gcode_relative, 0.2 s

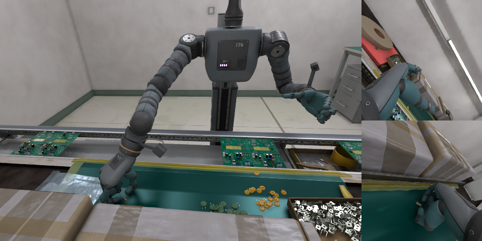R 632 -337 1, 0 -1 -100, 77 -64 1, 8, tips 17 30 106, 18 64 107, 6 43 74, -10 40 66, -22 39 60. L 407 185 202, 59 -80 14, -80 -60 -1, 96, tips 15 12 123, 21 -106 124, 4 -106 125, -13 -107 122, -28 -104 102. Camera 963 -113 447, -86 -12 -49, -12 99 -4

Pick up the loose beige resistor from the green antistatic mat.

T1 G91 G1 X-0.2 Y0.0 Z-1.1 A0.0 B0.0 C0.0 S8.4
